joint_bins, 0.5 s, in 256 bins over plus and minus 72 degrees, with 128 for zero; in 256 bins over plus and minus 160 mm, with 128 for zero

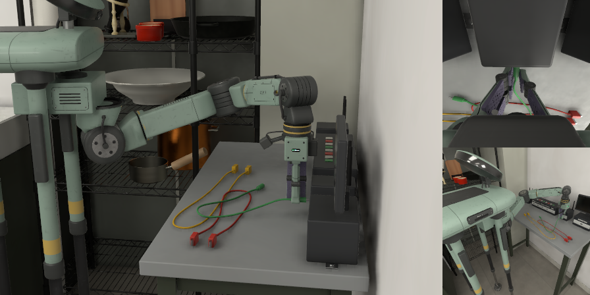R joints -17 106 81 84 -105 -100 -60, 719 -255 931, 1 0 -100, -17 -98 0, 11. Torso joints 583. Base. Camera 538 -1602 1426, 1 96 -27, 100 -1 -1

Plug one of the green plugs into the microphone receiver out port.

131 127 129 122 130 128 132 0 128 128 128 128
